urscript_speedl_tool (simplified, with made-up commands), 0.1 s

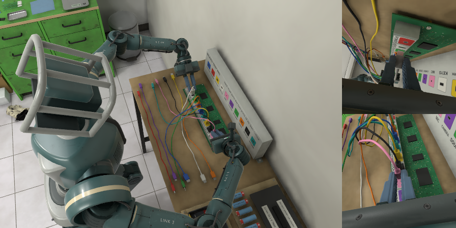R 187 1044 619, -27 56 78, 94 0 33, 10. L 100 1050 866, 26 56 -78, 95 1 32, 15. Base. Camera 1112, 0 82 57, 100 0 0

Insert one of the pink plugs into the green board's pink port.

right: speedl(in_tool([-0.025, 0.000, 0.016, 0.00, 0.00, 0.00]), a=5)
right: rq_move(255)
left: speedl(in_tool([0.022, -0.001, 0.015, 0.00, 0.00, 0.00]), a=5)
left: rq_move(255)
set_base([0.000, 0.000, 0.00])
